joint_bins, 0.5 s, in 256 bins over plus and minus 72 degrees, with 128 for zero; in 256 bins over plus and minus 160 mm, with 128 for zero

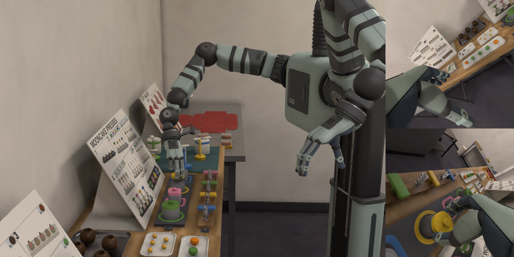R joints 107 34 39 92 12 -27 -106, 495 -130 57, 0 0 -100, 7 100 0, 38, tips 12 11 104, 21 61 106, 5 62 105, -8 36 46. L joints 157 11 -82 126 -62 -16 -48, 307 471 273, 0 0 -100, -100 0 0, 81, tips 13 10 103, 18 -89 104, 3 -89 105, -11 -90 102. Torso joints 806. Base. Camera 805 1329 625, -23 -94 -26, -97 25 -2

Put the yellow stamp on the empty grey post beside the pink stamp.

125 127 128 126 126 128 128 74 128 128 128 128 128 128 128 128 128 128 128 128 128 128 128 128 128 128 128 255 128 128 128 128 128 128 128 128 128 128 128 128 128 128 128 128
